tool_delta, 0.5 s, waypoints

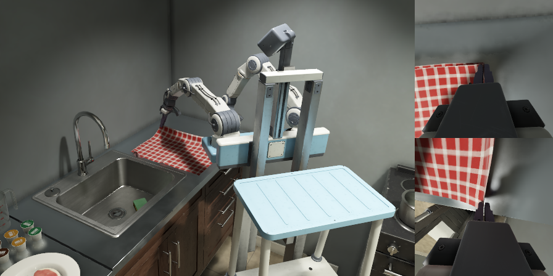R 120 917 1763, -7 99 -15, 46 16 87, 2. L -258 915 1961, -30 93 22, 47 -5 88, 2. Camera 1886, 1 45 89, 100 -3 0

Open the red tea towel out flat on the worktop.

R499552531497501500498 L483544538498512500498
